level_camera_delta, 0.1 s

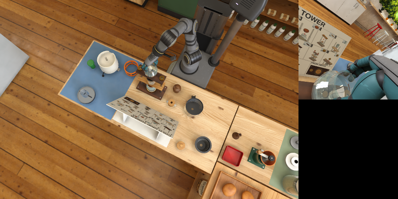R -20 999 474, 0 100 1, -89 0 -46, 44, tips 13 11 105, 20 68 105, 5 67 105. Base. Camera 1346, -3 96 28, 100 3 0

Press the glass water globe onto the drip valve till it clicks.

R500509501500500500485t502534490i498481496m500483495 B500500500
